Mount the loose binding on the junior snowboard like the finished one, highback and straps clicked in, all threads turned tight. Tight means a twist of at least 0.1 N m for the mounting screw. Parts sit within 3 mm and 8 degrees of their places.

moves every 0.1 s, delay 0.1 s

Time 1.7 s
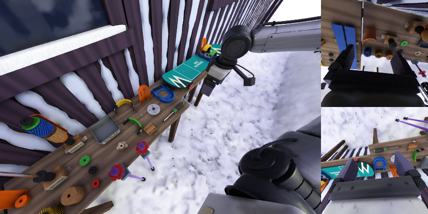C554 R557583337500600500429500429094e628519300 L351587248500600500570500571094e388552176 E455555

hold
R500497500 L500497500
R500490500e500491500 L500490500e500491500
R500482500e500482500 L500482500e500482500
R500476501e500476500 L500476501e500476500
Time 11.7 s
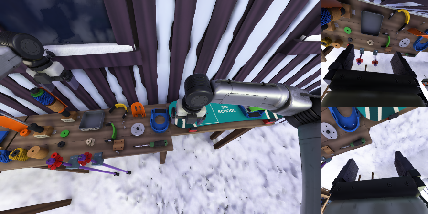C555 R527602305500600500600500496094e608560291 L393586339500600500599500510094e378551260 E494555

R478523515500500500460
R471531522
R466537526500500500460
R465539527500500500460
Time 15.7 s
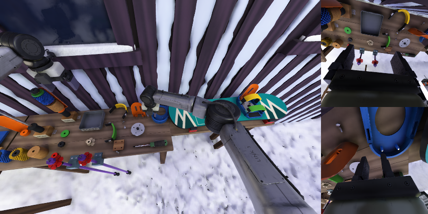C555 R488647343500600500599500489032e557587302 L393587339500600500599500510094e378551260 E494555

R496508533499503501500
R497513518
R500511506
hold
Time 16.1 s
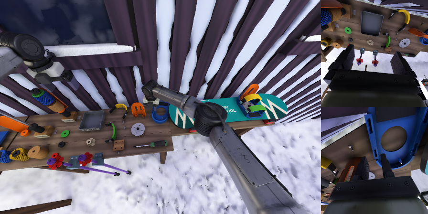C555 R487649355499600499599501484032e547589300 L393587340500600500599500510094e378551260 E494555

hold
hold
hold
hold
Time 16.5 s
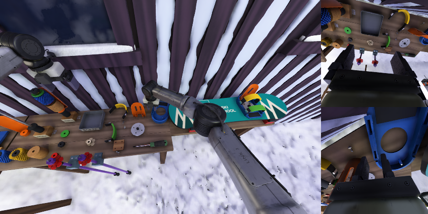C555 R487650355499600499599501485032e546589300 L393587340500600500599500510094e378551260 E494555

R500506500500501500500
R500512501
R500518501
R501519501500500499500
R501518500e493506496 L500500500
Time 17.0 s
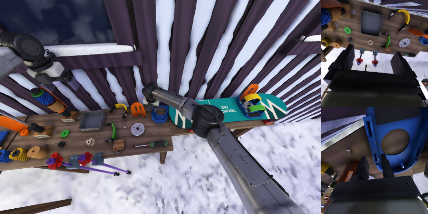C555 R487655355499600500599501484032e544591299 L393587339500600500599500510094e378551260 E494555

R500514500
R500510500
R500508500
hold
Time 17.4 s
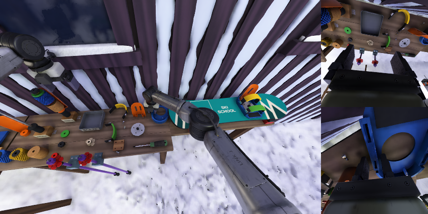C555 R488661355500600500599500484032e542594298 L393587339500600500599500510094e377551260 E494555

hold
hold
R500500500500500500468
hold
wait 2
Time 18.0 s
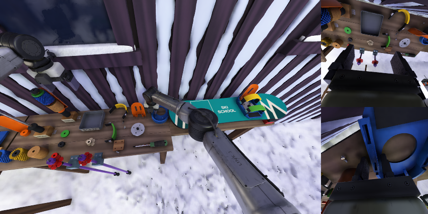C555 R488662355500600500599500484032e541595297 L393587339500600500599500510094e377551260 E494555

hold
hold
hold
hold
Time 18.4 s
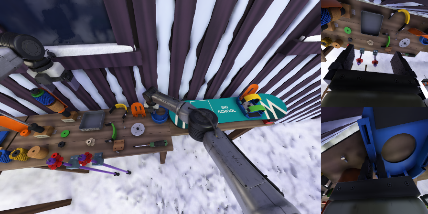C555 R488662355500600500599500484013e541595297 L393587339500600500599500510094e377551260 E494555

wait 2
R499495500499500504500
R497488499497500508500
R496483499496501512500
R495481500495501513500
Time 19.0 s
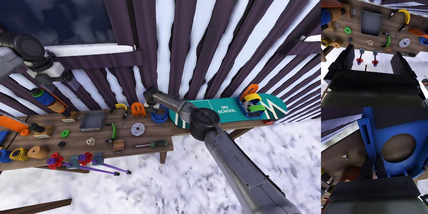C555 R487660355495600498599505484013e544594298 L393587339500600500599500510094e378551260 E494555

R492481499495501512500
R490480498496501510500
R492474498498501506500
R497468497500500502500
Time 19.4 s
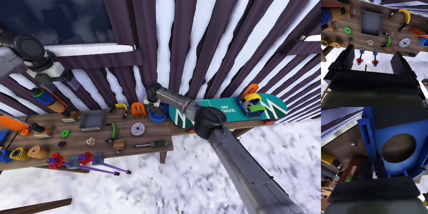C555 R483653353479597492597519483013e549594299 L393587339500600500599500510094e377551260 E494555

R500459497e513477507
R503453498500501500500e513473508
R513454501498509499500
R526465502496519497500
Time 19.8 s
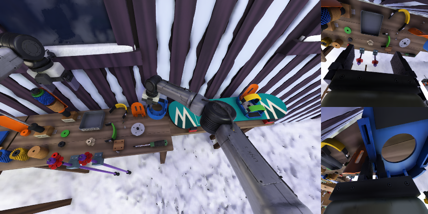C555 R483638352477597492596521482013e554586302 L393587339500600500599500510094e377551260 E494555

R543480502494531495500
R556494502493541494500
R563500503492546493500e553496495
R564501503492547493500e550494493
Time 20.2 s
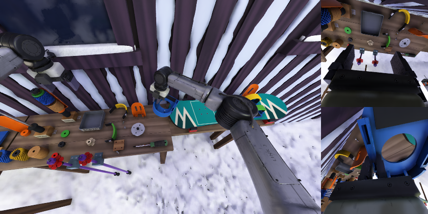C555 R495628353479598494586515451013e570581302 L393587339500600500599500510094e378551260 E494555

R563501503493547493500e548494490
R564501503493548494500e546496488
R564501502494548494500e543495487
R563501503495548494500
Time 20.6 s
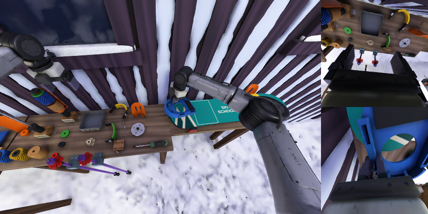C555 R525628354485599496528501404013e590579299 L393587339500600500599500510094e377551260 E494555

R562502503495548495500
R562503503496547495500
R561508502496547495500
R559514502497547495500e527501484
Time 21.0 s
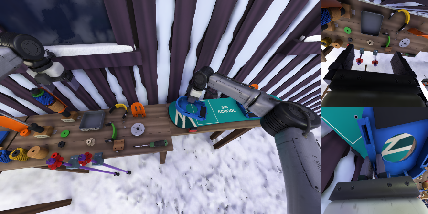C555 R551629355491600498460495408013e606578292 L393587339500600500599500510094e377551260 E494555

R557521502498546496500e523503486
R554526502499545496500e519507487
R551530502499543496500e516512486
R545531502500539497500e512511489
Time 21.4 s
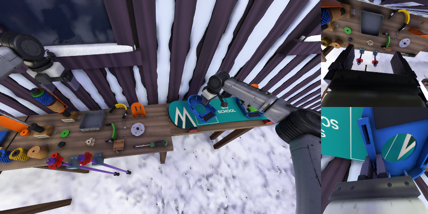C555 R575637355496600500412497453013e617580285 L393587339500600500599500510094e377551260 E494555

R529526501500526498500
R513518500500511499500
R502508501
hold
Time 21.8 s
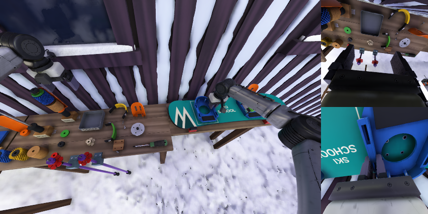C555 R588647356500600500401500490013e619584283 L393587339500600500599500510094e377551260 E494555

hold
R500499500
hold
hold
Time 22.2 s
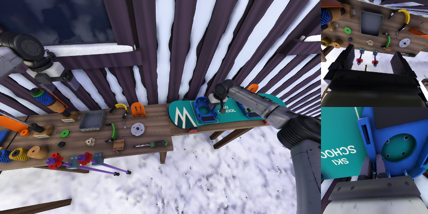C555 R588649356500600500401500490013e619584283 L393587339500600500599500510094e377551260 E494555

hold
R500502501
R499505501500500500500
R499506501
R500506501
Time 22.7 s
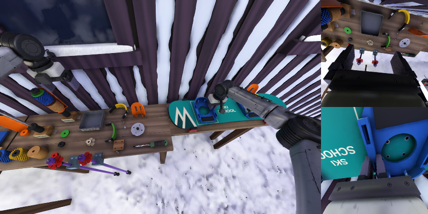C555 R588650356500600500401500490013e619585283 L393587339500600500599500510094e377551260 E494555

R500505500
R500504500
R499502500
R499502500500500500500
hold
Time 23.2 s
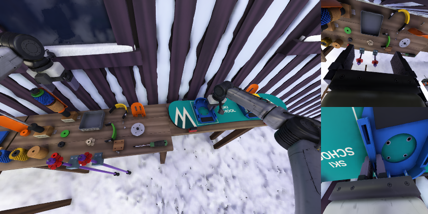C555 R588652356500600500401500490013e618586283 L393587339500600500599500510094e377551260 E494555

hold
R500502499500500500519
hold
hold
hold
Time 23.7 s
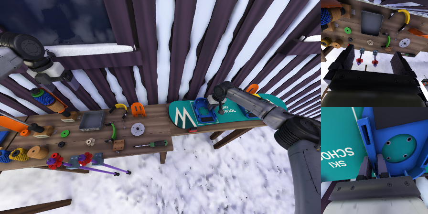C555 R588652356500600500401500490023e618586283 L393587339500600500599500510094e377551260 E494555

hold
hold
R500498500
R500493500
R500484500
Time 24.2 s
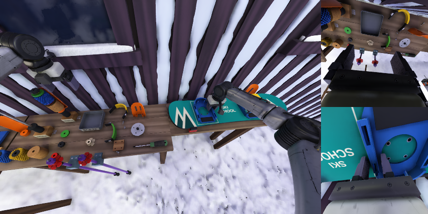C555 R588652356500600500401501490032e618586283 L393587339500600500599500510094e377551260 E494555

R500474501
R498466500500499500500
R492461498500497500500
R478467494500494500500e501483501
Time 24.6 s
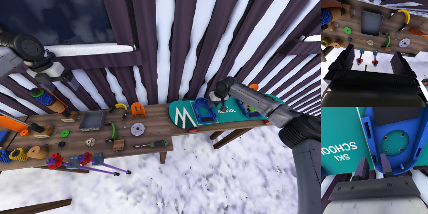C555 R587643356500600500401501490032e620582282 L393587339500600500599500510094e377551260 E494555

R460482489500490500500
R447495486500486500500
R441500484499485500500
R442499484499485500500
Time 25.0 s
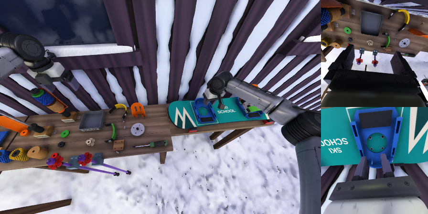C555 R573634352500600501403501476032e618578284 L393587339500600500599500510094e377551260 E494555

R443499485500485500500e477499515
R443499485500484501500e474499516
R442499485500484501500e470500517
R442500484499485500500e468502516
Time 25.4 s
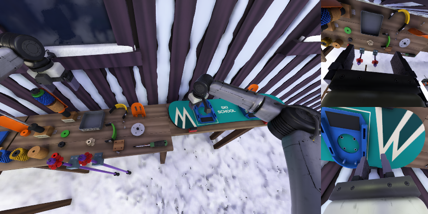C555 R549634346500600501410501456032e609579291 L393587339500600500599500510094e377551260 E494555

R442499484500485500500e465501516
R443499484500485500500e464503514
R443499484500485501500e462503513
R443500485500485501500e460501512
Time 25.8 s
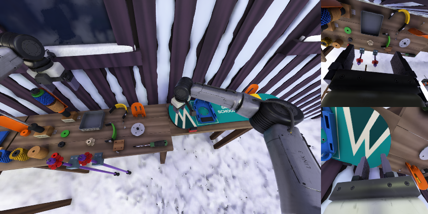C555 R525633340500600500422501437032e594579297 L393587339500600500599500510094e377551260 E494555

R443501485500485500500
R444503485500485500500
R444507484500485500500
R444511484500485500500
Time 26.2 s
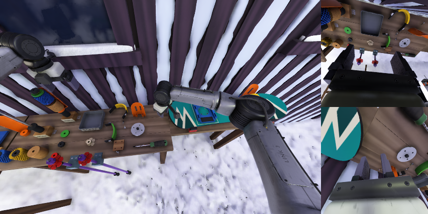C555 R505633334500600500435500424032e577580302 L393587339500600500599500510094e377551260 E494555

R445514485500485500500e451507500
R446516486500486501500e449507498
R446518486500486501500e450509494
R454521487500488500500
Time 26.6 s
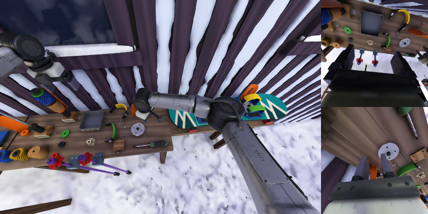C555 R482638328500600500453500412032e556583302 L393587339500600500599500510094e377551260 E494555

R470522491500492500500
R486518496500496500500
R496509499
hold
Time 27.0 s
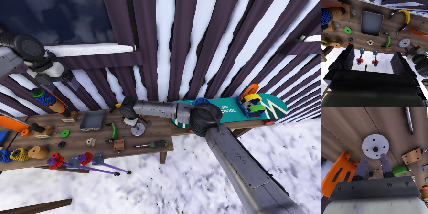C555 R465647323500600499467499406032e542588299 L393587339500600500599500510094e378551260 E494555

hold
hold
hold
hold
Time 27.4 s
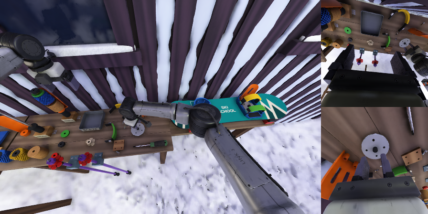C555 R464648323500600500467500405032e541589299 L393587339500600500599500510094e377551260 E494555

R501505499500500500497
R501512499
R501519498
R500523497501500500500
R500522498
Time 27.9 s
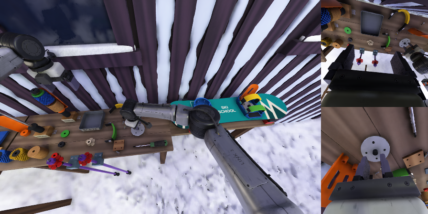C555 R465652323500600500467500405029e541591298 L393587339500600500599500510094e377551260 E494555

R500518499
R500513501
R500509501
R500505500
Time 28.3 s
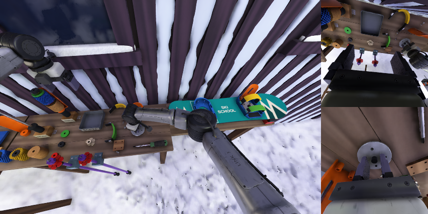C555 R465659322500600500467500405029e540595297 L393587339500600500599500510094e377551260 E494555

hold
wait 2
R500499500500500500471
hold
hold
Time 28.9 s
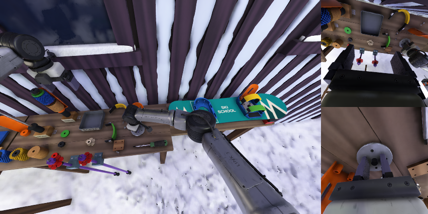C555 R465661323500600500467500405029e540596297 L393587339500600500599500510094e377551260 E494555

hold
hold
hold
hold
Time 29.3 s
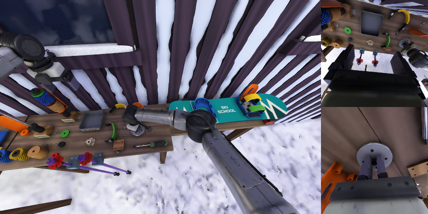C555 R465661323500600500467500405015e540596297 L393587339500600500599500510094e377551260 E494555

hold
R500495500
R501488500e502489504
R505479502e509485506
R513473504500501500500
R528471508499503500500
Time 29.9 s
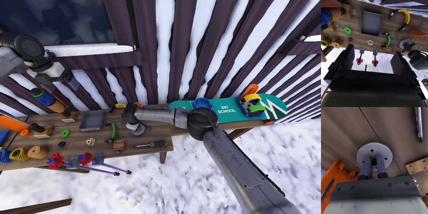C555 R465656323500600501467501405014e542593298 L393587339500600500599500510094e377551260 E494555

R542472511499504500500
R552474514500505500500
R555475515500505500500e553483505
R556479515500505500500e551484502
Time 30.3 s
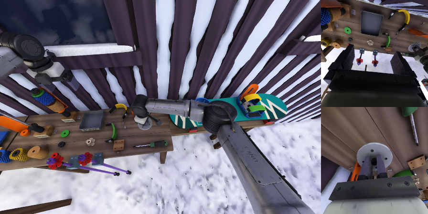C555 R481645327499600501463500407014e558587302 L393587339500600500599500510094e377551260 E494555

R556483515499505500500e551486498
R557488515499506500500
R558492515500506500500
R559496516500505500500
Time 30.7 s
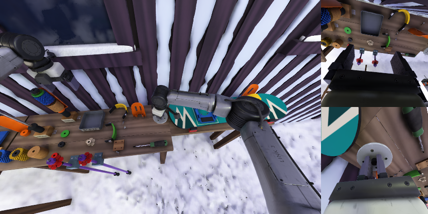C555 R504637333499600500455500410014e579581301 L393587339500600500599500510094e377551260 E494555

R560499516500505499500
R560501516500506499500e540497486
R560502516500506500500e538495485
R560503516500505500500e535497484
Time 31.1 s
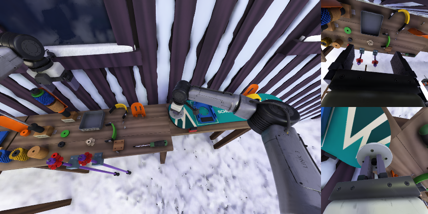C555 R526636338500600500450500414014e598580296 L393587339500600500599500510094e377551260 E494555

R560505516500505500500e533498483
R559507516500505500500
R558508516500505500500
R556509515500505500500
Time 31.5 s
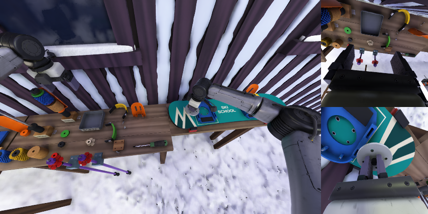C555 R551638345499600500443500418014e612579289 L393587339500600500599500510094e377551260 E494555

R551510514500505499500
R533513509
R514513504
R502509501501500500500
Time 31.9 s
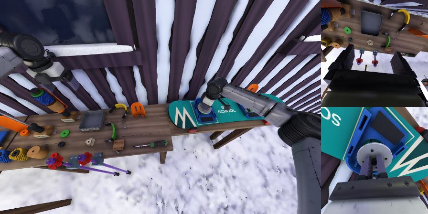C555 R574643351500600500437500422014e618581284 L393587339500600500599500510094e377551260 E494555

R499503500
hold
hold
hold
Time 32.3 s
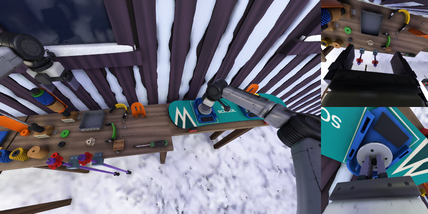C555 R575645351500600501437500422014e618582284 L393587339500600500599500510094e377551260 E494555

hold
hold
hold
R499503499 L504505499500504500460
R499506499 L510512497500509500460
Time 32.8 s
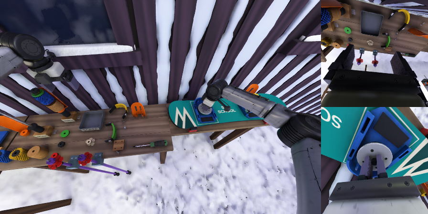C555 R575645351500600501437500422014e618582284 L394587339500600500599500510094e377551260 E494555

R499509499 L520523495500518500460
R500509500 L527532493500525500460
R500508500 L533539492500529500460
R500507500e498499501 L535541492500531500460e501515503
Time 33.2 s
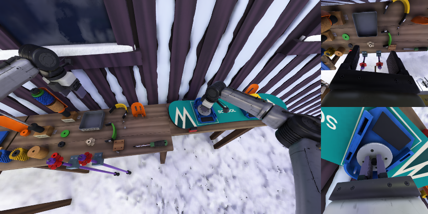C555 R574648351500600500437500422014e618584284 L402597337500600500598500482066e376555260 E494555

R500506500 L536541492500532500460e502514504
R500504500 L536541492500532500460e504516506
R500503500 L536542491500532499468e506516508
L536542491500533499500e509517511
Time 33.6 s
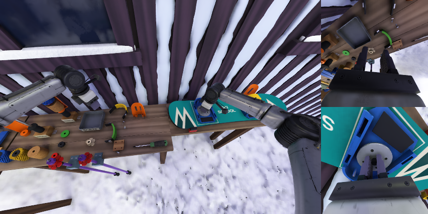C555 R574651351500600501437500422014e617584284 L417615334500600500580500440030e377562262 E494555

L535540491500532500500
L535540491500532500500
L536541491500532500500
L534541492500530500500
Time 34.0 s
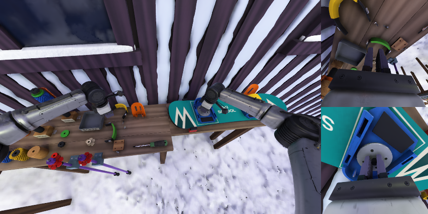C555 R574651351500600501437500422014e617584284 L432632330500600500544500410011e381569266 E494555

L526536494500523500500
L517530496500515499500
L507517498500508500500
L502506499
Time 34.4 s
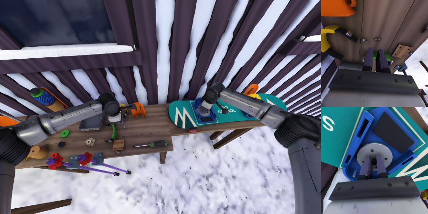C555 R574651351500600501437500422014e617584284 L442646327500600500516500401011e387577271 E494555

L499500500500500500500
hold
hold
hold
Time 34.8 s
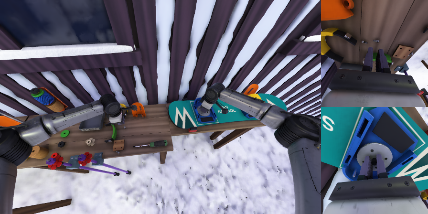C555 R574651351500600501437500422014e617584284 L442647327500600500515500401011e387578271 E494555

L500495500501505501504e500493501
L500490499502512501500
L500482499504522502500
L500477498505531504500
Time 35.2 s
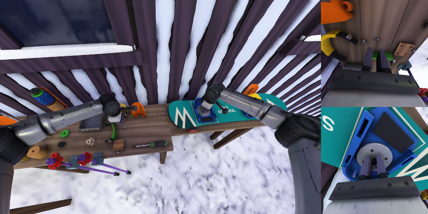C555 R574650351500600501437500422014e617584284 L442644327499600501507501400014e387576271 E494555

L502478495506537506500
L504485492506539507500e496486497
L504496489505539507500e496489497
L504505489504539508500
